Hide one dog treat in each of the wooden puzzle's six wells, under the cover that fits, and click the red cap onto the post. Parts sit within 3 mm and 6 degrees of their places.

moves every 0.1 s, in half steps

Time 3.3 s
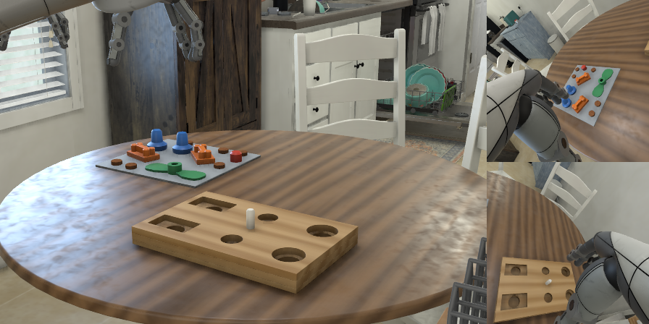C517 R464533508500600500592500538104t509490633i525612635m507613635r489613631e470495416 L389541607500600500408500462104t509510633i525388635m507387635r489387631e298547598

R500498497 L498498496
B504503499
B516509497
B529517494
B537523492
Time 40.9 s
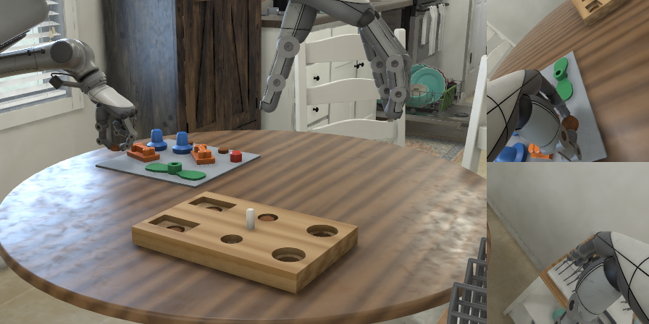C517 R520533420499600500599500484104t509490633i525612635m507613635r489613631e453501349 L427603624499600500408499538010t516469622i518433623m507453571r489456564e320560616

L545460416t500494499m500500497r500499498
L550468407
L549476404t500494499m500499498r500499498
L549482404
L551486403e573534500
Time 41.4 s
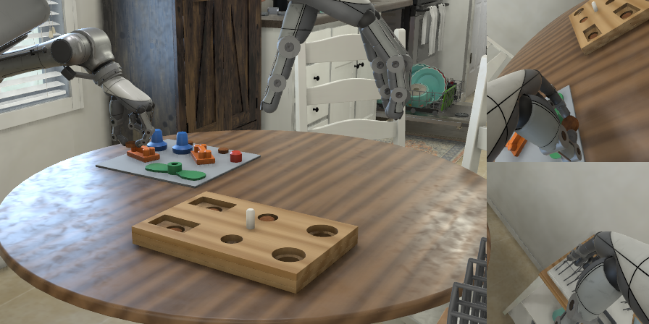C517 R520533420499600500599500484104t509490633i525612635m507613635r489613631e453501349 L439595602499600501407498538011t516470622i518433623m507452568r489455561e333561619

L551488403t500493498m500499500r500499500e579542495
L551490403
L551494403
L551494403
L549496405
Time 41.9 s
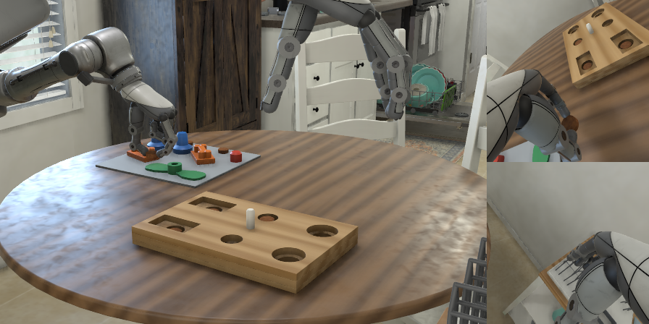C517 R520533420499600500599500484104t509490633i525612635m507613635r489613631e453501349 L455593573499600501407499538011t516469622i518433623m507451568r489454560e357571617

L549498405
L551498403
L551498403e600534453
L549498405e595532447
L549500405
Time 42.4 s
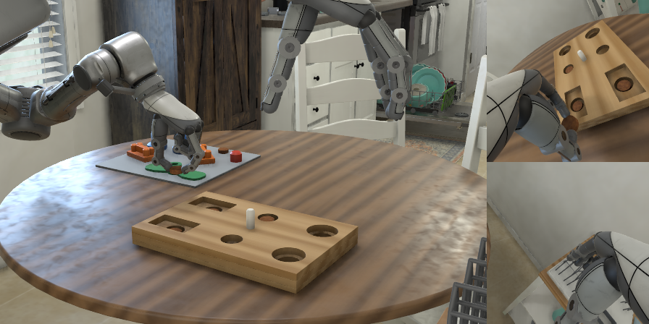C517 R520533420499600500599501484104t509490633i525612635m507613635r489613631e453501349 L470593547499600500407499538011t516469622i518433623m507451568r489454560e384580606

L549502405
L549502405
L549504405500502497500
L548506406
L548510406
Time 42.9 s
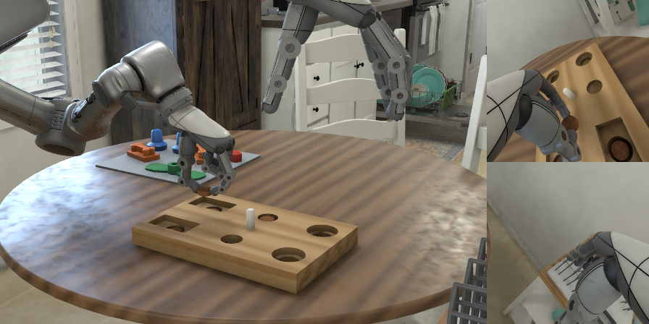C517 R520533419499600500599501484104t509490633i525612635m507613635r489613631e453501349 L484595520499600501408499539011t516469622i518433623m507451568r489454560e407583588

L547512410
L541516423
L531522438
L518524463
L507522488
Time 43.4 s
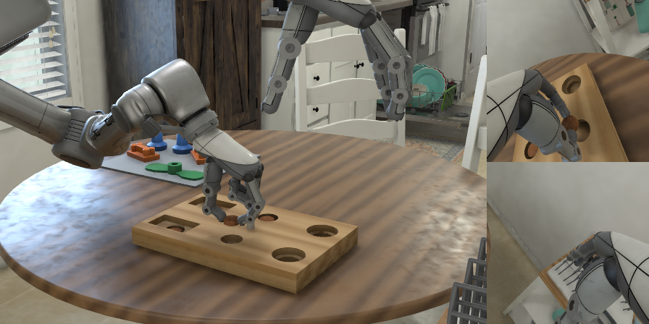C517 R520533419499600500599501484104t509490633i525612635m507613635r489613631e453501349 L494600501499600501408499539011t516469622i518433623m507451568r489454560e419584573

L500514500
hold
hold
hold
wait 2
L498498503
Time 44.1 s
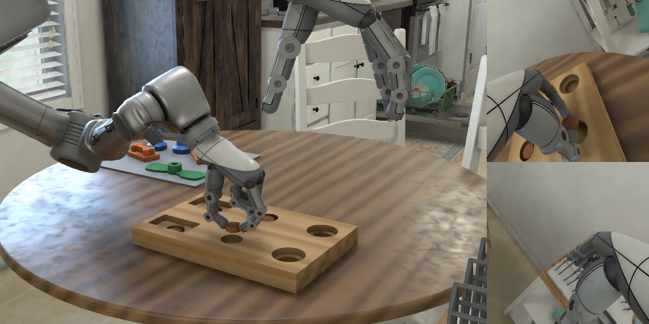C517 R520533419499600500599501484104t509490633i525612635m507613635r489613631e453501349 L495602501500600500408500539011t516469622i518433623m507451568r489454560e418585572

L496498505
hold
hold
hold
L494508501
L493516502
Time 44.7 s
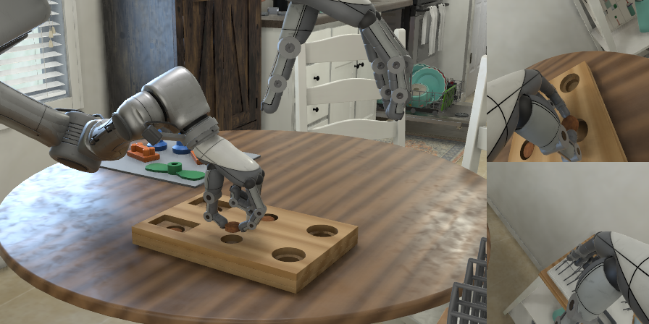C517 R520533420499600500599501484104t509490633i525612635m507613635r489613631e453501349 L495602501500600500408500539011t516469622i518433623m507451568r489454560e417586573

L493516502
L496510502
hold
L497500500
hold
hold
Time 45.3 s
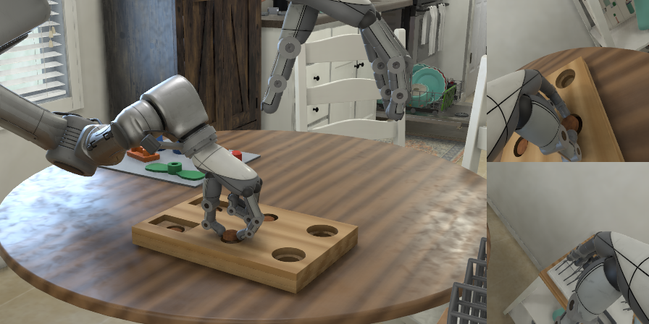C517 R520533420499600500599501484104t509490633i525612635m507613635r489613631e453501349 L494606501500600500408500539011t516469622i518433623m507451568r489454560e416587573

L499500502t500495499i501505499
Lt500498500i500502500
Lt500501500i500500499
Li500499499
Lt500501500
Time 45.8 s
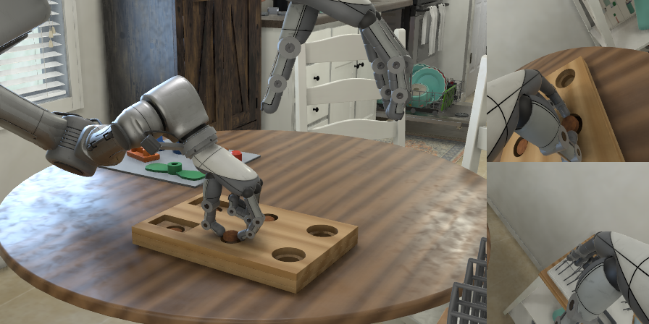C517 R520533420499600500599501484104t509490633i525612635m507613635r489613631e453501349 L494606502500600500408500539013t516471623i518432623m507451568r489454560e416587573

L497496500t500501500i500499500
L497480500t500503500i500497500
L497462508t499506499i499492500m500501503r500501503
L494448528500498500500t498509500i498489500m500502507r500502506
L489446552t498510503i498489502m500502508r500503507
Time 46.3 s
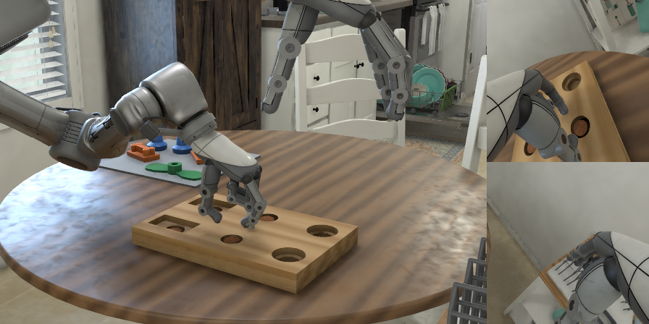C517 R520533419499600500599501484104t509490633i525612635m507613635r489613631e453501349 L493599504500600500408500538023t515477622i517423623m507452571r489455564e417584575

L484454578500496500500t498508504i499491503m500500507r500501506
L481464596500496500500t499504502m500500505r500500505
L482476604500496500500i500497502r500500503
L481486606499494502500i500499501
L479492607
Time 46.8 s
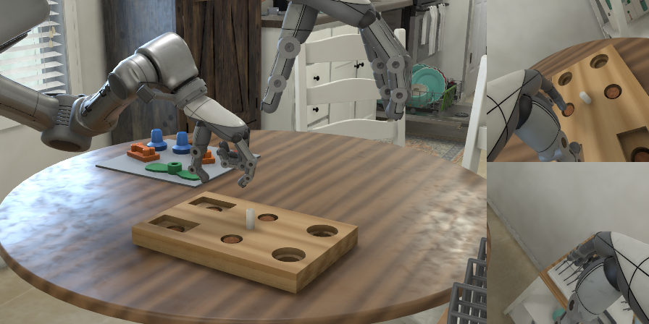C517 R520533420499600500599501484104t509490633i525612635m507613635r489613631e453501349 L489591529500600500406500534035t514484625i516414627m507453579r489457571e407580591

L479494607502496501500
L481496608502494501500m499500501
L481498606500494500500
L479500607500496500500
L479498607500496500500
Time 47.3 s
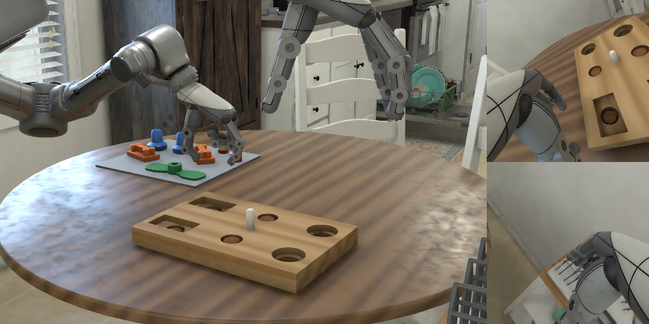C517 R520533420499600500599501484104t509490633i525612635m507613635r489613631e453501349 L484590558500600500405500531035t514484625i516414627m506453580r489457571e390576605

L479498607500494500500
L479500607
L479498607502496501500
L479498607502494501500
L481500606500494500500
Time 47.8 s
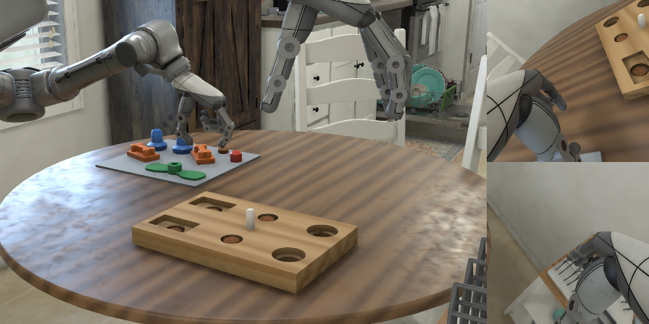C517 R520533420499600500599501484104t509490633i525612635m507613635r489613631e453501349 L479590587499600500404499526035t514485625i516414627m506453580r489457571e375570614

L481500606500494500500
L479500607
L479502607501496498500
L481504606501494498500
L481504606502494501500
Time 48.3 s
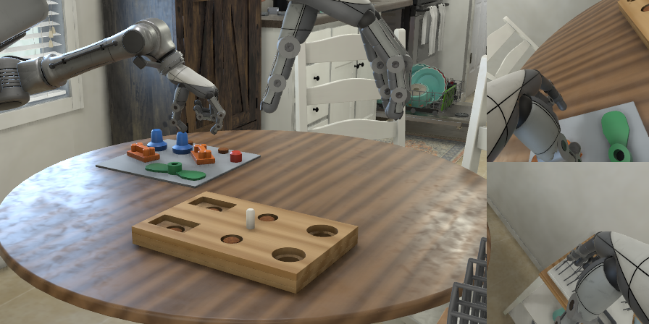C517 R520533420499600500599501484104t509490633i525612635m507613635r489613631e453501349 L474591617500600499402500522035t514485625i516414627m506453580r489457571e365564618

L481506606502494501500
L481506606
L479510604501496498500
L480514603501494498500
L480520603503494500500
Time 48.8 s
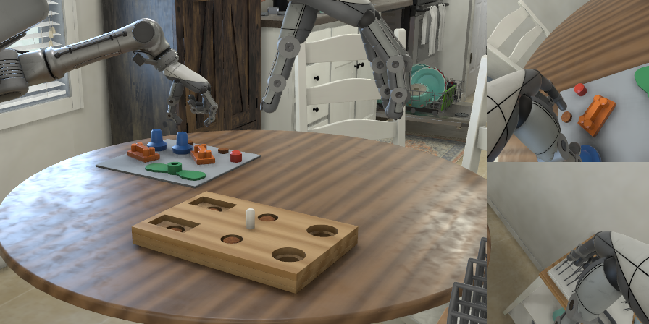C517 R520533420499600500599500484104t509490633i525612635m507613635r489613631e453501349 L469594643500600499402500518035t514485625i516414627m506453580r489457571e365560620

L481526598503494500500
L484534578502494501500
L489538557
L493534532503496500500
L496526512
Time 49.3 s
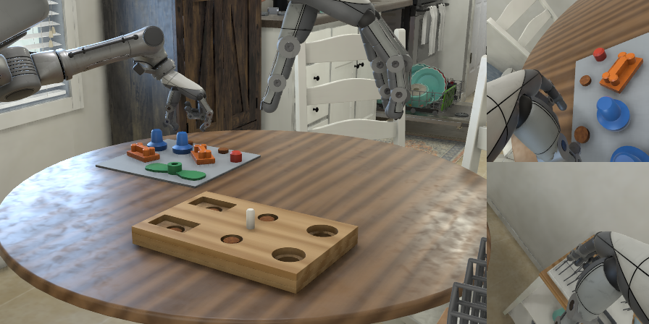C517 R520533420499600500599500484104t509490633i525612635m507613635r489613631e453501349 L465603665500600499401500514035t514485625i516414627m506453580r489457571e372559619

L497514500
L500504497
L500498497502500501500
hold
L498500499t500498499i500502498
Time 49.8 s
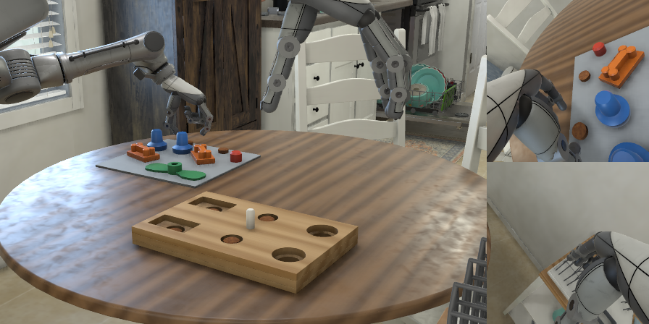C517 R520533420499600500599500484104t509490633i525612635m507613635r489613631e453501349 L465605665500600500401500513035t514485625i516414627m506453580r489457571e372560618

L497512498t501495497i500505496
L498524496t502492497i501508497
L498528496t502491498i501509499
L500526497i501510500
L498516499t501495500i501510500
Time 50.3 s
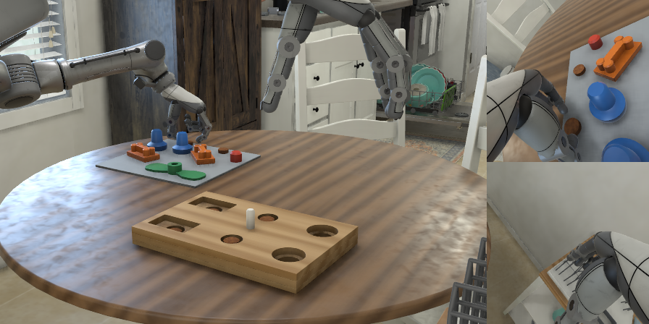C517 R520533420499600500599501484104t509490633i525612635m507613635r489613631e453501349 L465612665500600500401500513019t516474622i517425624m506453580r489457571e372563617

L497508498t500496500i501510500
Lt501494500i501505500
Lt501492500i500502500
L498500499t500499500i500503499m500499500
Lt500497498i501506497m501500497r500500498
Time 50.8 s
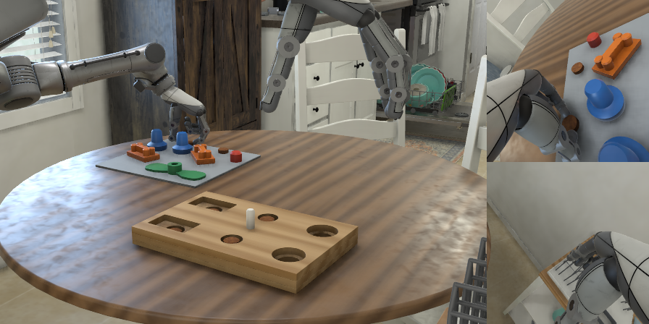C517 R520533420499600500599500484104t509490633i525612635m507613635r489613631e453501349 L465613665500600500401500513012t516470623i518432624m506453580r489457571e372564617

L498498499t500496498i501508497r500500497
L498480499t500496499i501506498m500500496r500500497
L500458497i500504499m500500497r500500497
L502438487t500497500i500502500m500500497r500500497
L509428472m500500497r500499497
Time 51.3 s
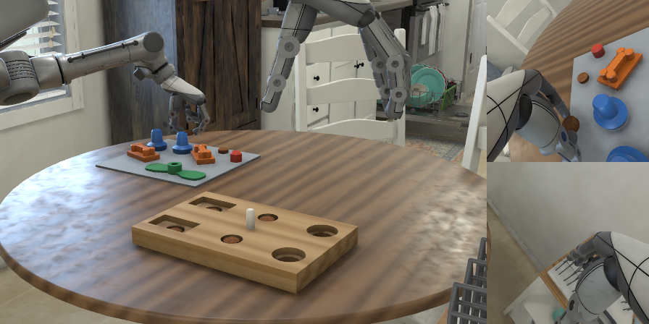C517 R520533420499600500599501484104t509490633i525612635m507613635r489613631e453501349 L465603663500600500401500513012t516471622i518433624m507453574r489456566e371561618

L522436444t500497499i501503499m500499498
L535454416t500496499i501505498r500499499
L539472402t500495499m500499499r500499499
L540482397t500495499i500506498m500500498r500499498
L541490396t500494498i501506497m500500497r500499498
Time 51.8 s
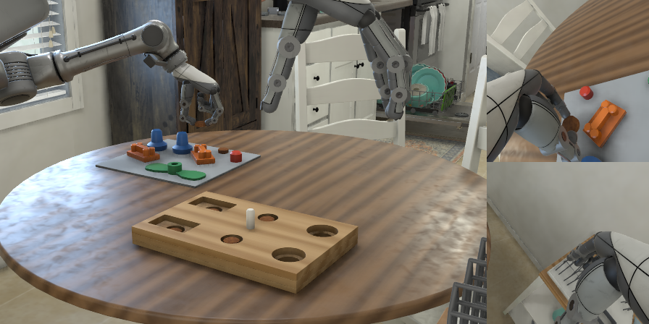C517 R520533420499600500599501484104t509490633i525612635m507613635r489613631e453501349 L475594640499600501401499513012t516471622i518433624m507452571r489455563e370562618

L544494395t500493498m500500497r500499498
L543494397t500493498m500499498r500499498
L543496397t500493498i501506498
L543498397t500493498m500499499
L543498397
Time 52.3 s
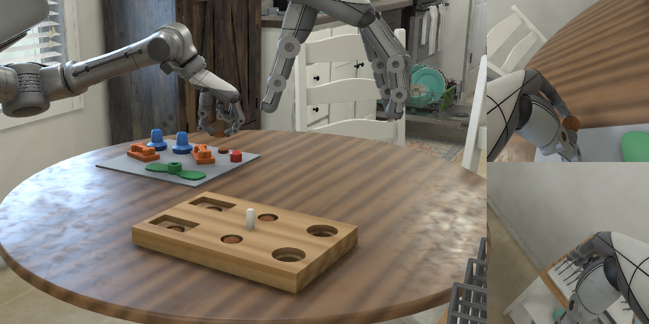C517 R520533420499600500599501484104t509490633i525612635m507613635r489613631e453501349 L488594612499600500401499513012t516470622i518434623m507451568r489453561e378567614

L540498397
L541498396498500499500
L543500397
L543498397
L541498398
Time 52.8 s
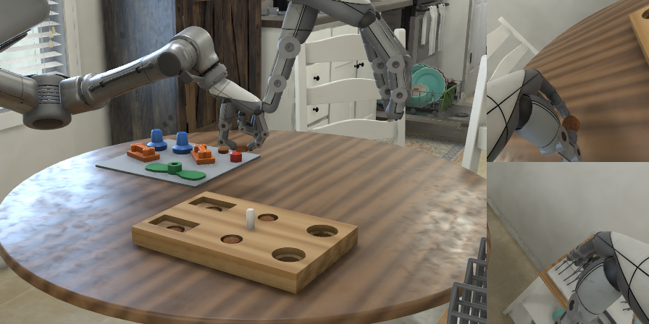C517 R520533420499600500599501484104t509490633i525612635m507613635r489613631e453501349 L499594586499600500401499513012t516470622i518433623m507451568r489453561e393572606

L540498397
L541498396t500495499i501505498
L543500397t500495499
L541500398t500496499i500504499m500501500
L541500398t500497499i500502499m500501502r500501501
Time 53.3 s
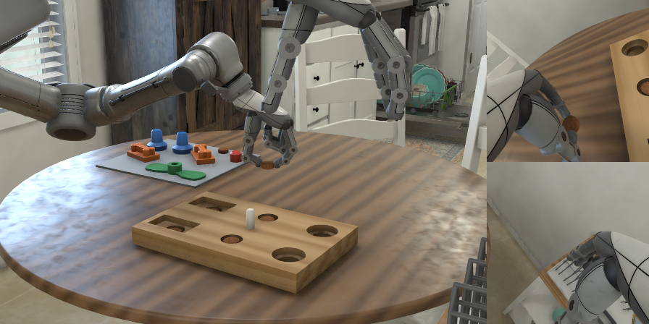C517 R520533420499600500599501484104t509490633i525612635m507613635r489613631e453501349 L512594555499600500401499513012t516471622i518433624m507451568r489454561e410575592

L541502398m500501503r500501503
L540502400i500503499m500501503r500501503
L539504399i501504499
L539506399t500496499i501505498
L540508400t500495499i501506498m500499499r500500499
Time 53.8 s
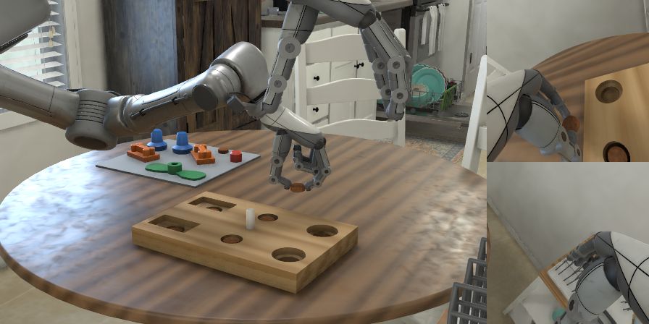C517 R520533420499600500599501484104t509490633i525612635m507613635r489613631e453501349 L524596527499600500401499513011t516471622i518433623m507453571r489455564e425574574

L541510403t500494499m500499498r500499498
L534516415t500493499i501506498m500499498r500499497e538490433
L526520432t500493499m500500498e527494445
L514522461t500493498i501507497e515500464
L505520484t500493498m500500499
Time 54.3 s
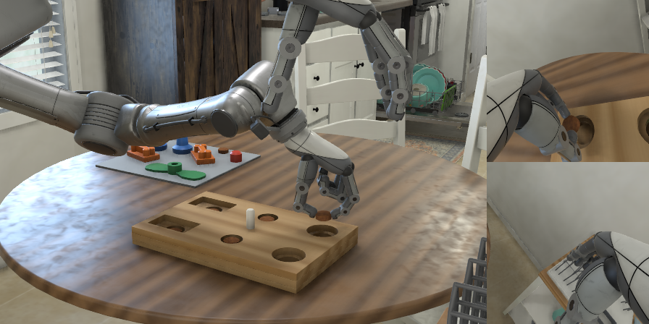C517 R520533419499600500599501484104t509490633i525612635m507613635r489613631e453501349 L532600509499600500401499513011t516470622i518433624m507452569r489454561e434572557

L500512497t500494498i501506498
Lt500497499i500503499
Lm500500502r500501502
Lm500501503r500501503
L496500502m500501504
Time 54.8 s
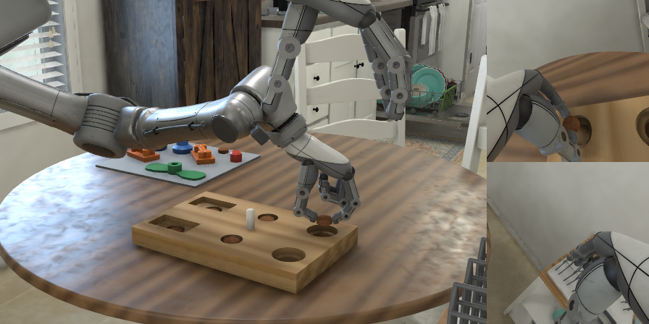C517 R520533419499600500599501484104t509490633i525612635m507613635r489613631e453501349 L532602509500600500401500513012t516471622i518433624m507452571r489455563e433573557

L495508504r500500502
L492514504
L492516504
L493512502
hold
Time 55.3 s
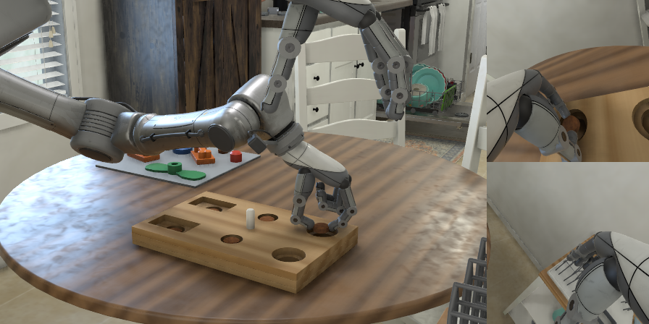C517 R520533420499600500599501484104t509490633i525612635m507613635r489613631e453501349 L531606509500600500401500513011t516471622i518433624m507453572r489455564e432576557

hold
L499498502
hold
Lt500497499i500502499
L497498500t500499500i500501500
L497500500t500501500i500499500
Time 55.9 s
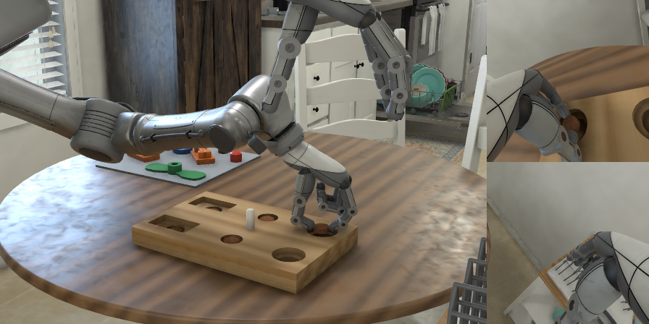C517 R520533420499600500599501484104t509490633i525612635m507613635r489613631e453501349 L531606509500600500401500513012t516471622i518433624m507453572r489455564e432576557

hold
Lt500501500
Lt500501500i500499500
L496496502t500503500i500497500
L494482508t499506500i499492500m500500502r500501502
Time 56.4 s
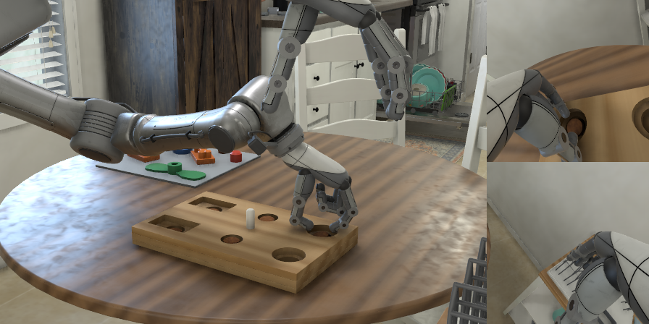C517 R520533420499600500599501484104t509490633i525612635m507613635r489613631e453501349 L531606509500600500401500513015t516473622i518431624m507453572r489455564e432576557

L492472517t498509501i498488499m500500505r500501504
L486472542t498511505i498488502m500500506r500501505
L478480566i499490503r500501504
L471488588t500503502i500495503m500500503
L468490599r500500501
